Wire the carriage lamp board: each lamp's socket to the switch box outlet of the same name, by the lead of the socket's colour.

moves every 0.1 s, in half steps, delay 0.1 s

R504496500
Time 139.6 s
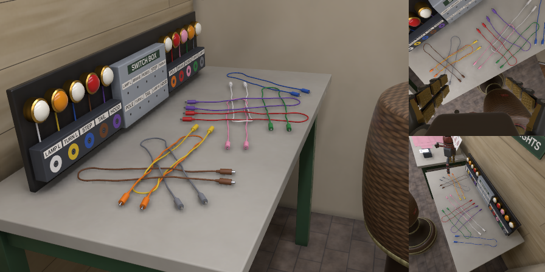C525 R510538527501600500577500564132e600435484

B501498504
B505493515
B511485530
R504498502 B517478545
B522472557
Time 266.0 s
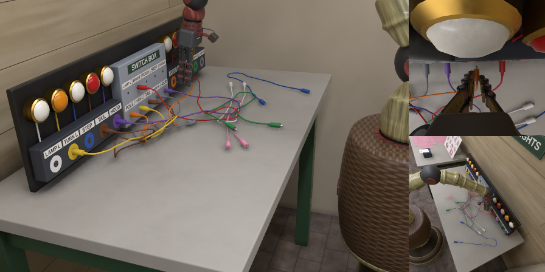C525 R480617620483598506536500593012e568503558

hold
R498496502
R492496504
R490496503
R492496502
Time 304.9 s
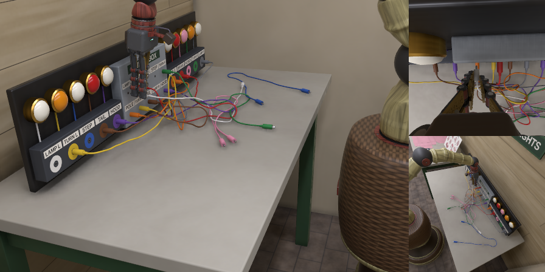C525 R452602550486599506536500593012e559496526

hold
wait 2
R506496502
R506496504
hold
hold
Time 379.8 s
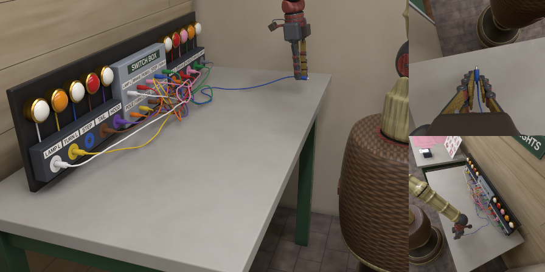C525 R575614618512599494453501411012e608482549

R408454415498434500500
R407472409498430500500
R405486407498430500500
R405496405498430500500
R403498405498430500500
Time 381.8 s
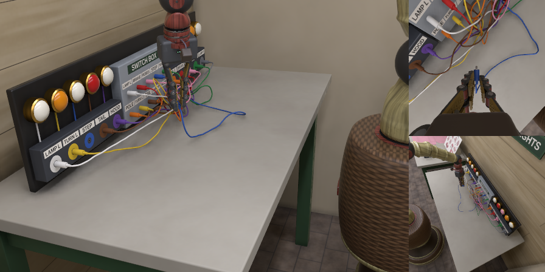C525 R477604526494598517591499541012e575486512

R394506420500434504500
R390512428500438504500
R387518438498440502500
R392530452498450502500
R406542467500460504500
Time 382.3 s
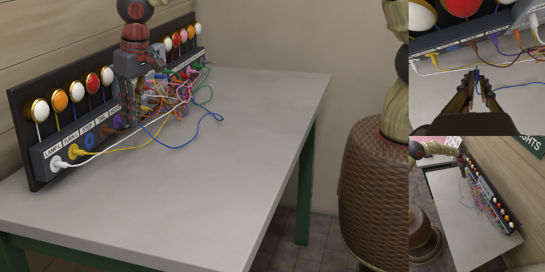C525 R449606507486598511555499584012e557497506

R435546485500476504500
R462542498500488504500
R484526505
R496510506
hold
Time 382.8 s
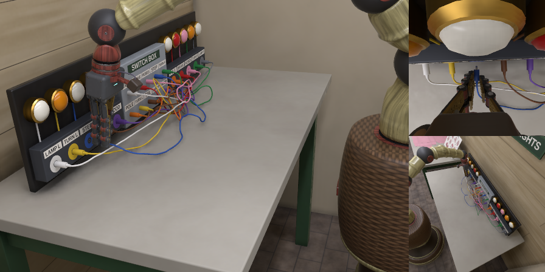C525 R433617502483598507537500593012e544510504

hold
hold
hold
R502496502
R502496504
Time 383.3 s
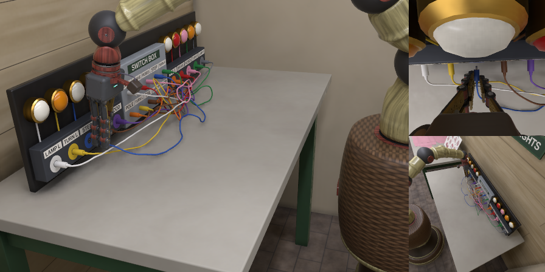C525 R433617503482598507537500593012e544510505

R504496506
hold
hold
hold
hold
R498498500500498500500
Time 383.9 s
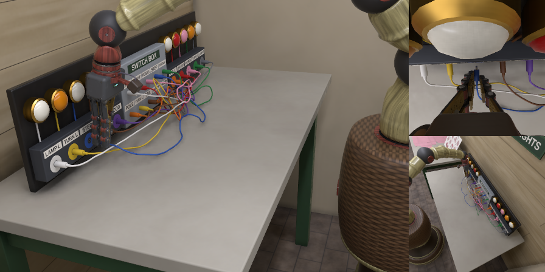C525 R433617503482598507537500593012e544510505

R494498502500496500500
R492498504
R492494506
R494494504
R496494504
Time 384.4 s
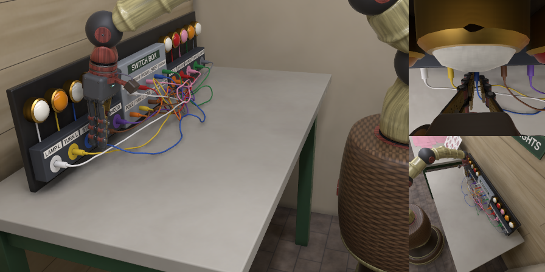C525 R431617504483598507535500593012e543512505

R494492504500500502500
R492490506502500506500
R490488505502500508500
R490486505503498510500
R486484505503498510500
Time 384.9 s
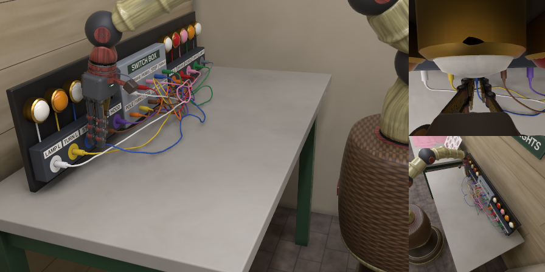C525 R430617504481598508536500593012e542512505

R484482507
R484484507502500508500
R482482507
R482484507
R482486507
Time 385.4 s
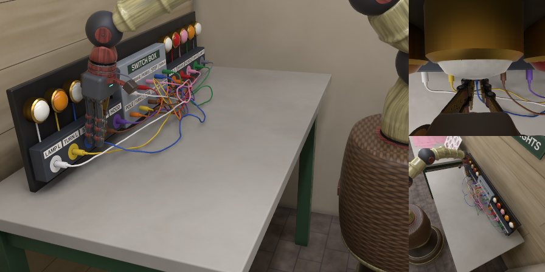C525 R429617505480598509535499594012e542512505

R486490505
R488492503500500506500
R492492502
R498494502500500504500
R502496500
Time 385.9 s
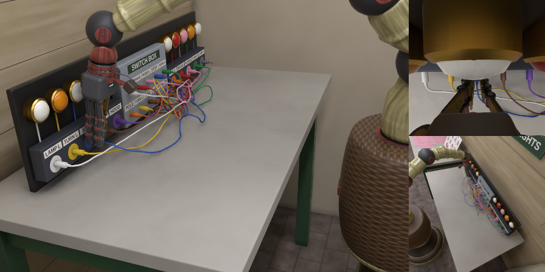C525 R429617505479597508535499594012e542512505

R504498498500500502500
R506498498
hold
hold
R504498500500500500517
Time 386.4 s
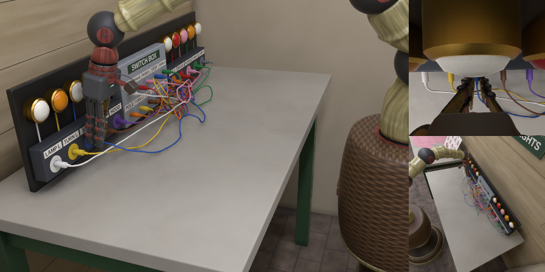C525 R429617505478597508535500594012e543511505

R502498500
hold
hold
hold
hold
hold
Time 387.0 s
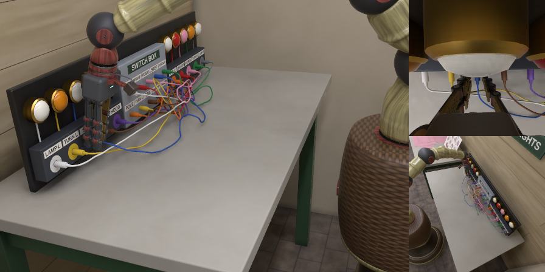C525 R429618504478597509535500594030e543511505

hold
R510480499
R522460493
R543434484
R565422477
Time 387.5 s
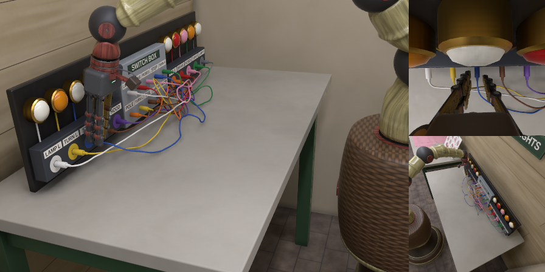C525 R432613503478597508535500594030e545509505

R586418469
R602424463
R610428460
R610430460
R602432461
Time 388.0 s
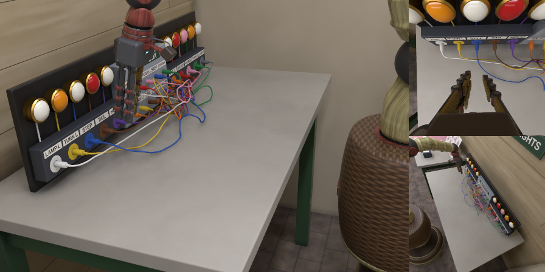C525 R455594494477597509535500594030e566490502

R592442467
R569456476
R547470484
R524484493
hold
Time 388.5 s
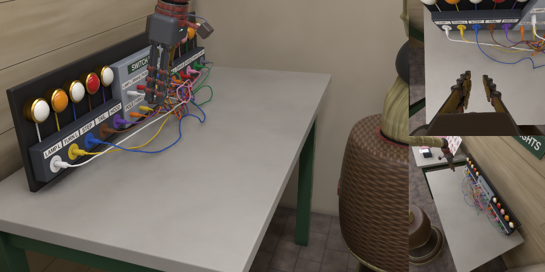C525 R473582487478597509535500594030e585479501

hold
hold
R504496500
hold
hold
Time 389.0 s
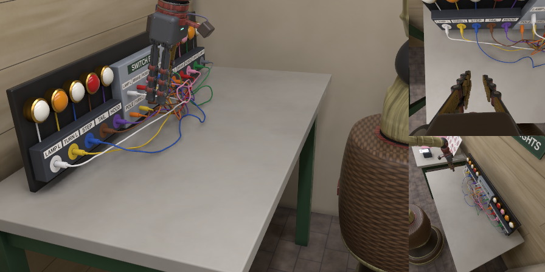C525 R473582487478597509535500594030e586479501

hold
hold
hold
hold
hold
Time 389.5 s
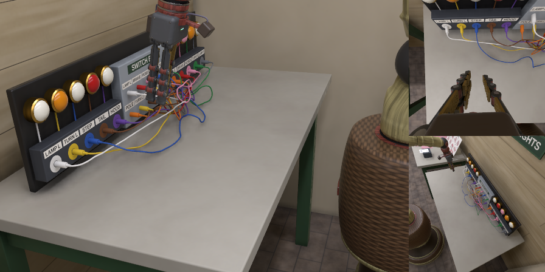C525 R473582487478597509535500594030e586479501

hold
hold
hold
hold
hold
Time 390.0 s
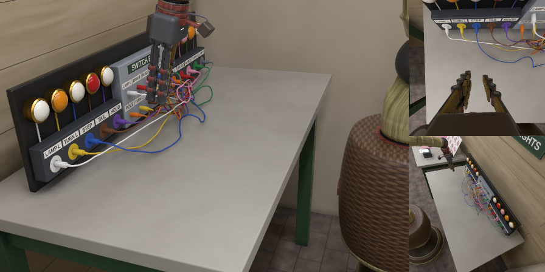C525 R473582487478597509535500594030e586479501

done
